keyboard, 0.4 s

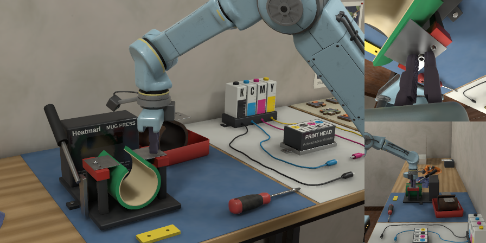R -57 372 987, 0 100 0, 10 0 100, 10. Camera 497, 0 31 95, 100 0 0

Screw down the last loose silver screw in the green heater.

> d2 f1 s1 e31 x10
